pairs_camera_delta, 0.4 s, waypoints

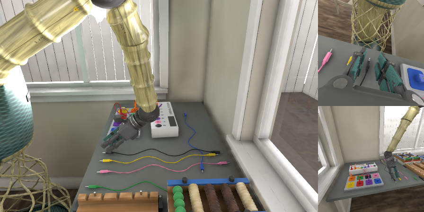R -214 161 924, -75 60 27, 0 -41 91, 34. Camera 574, -2 -91 -41

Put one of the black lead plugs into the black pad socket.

position x=+1 y=+20 z=+8 rotation rx=+0.0 ry=+0.2 rz=+0.3 grip=-13
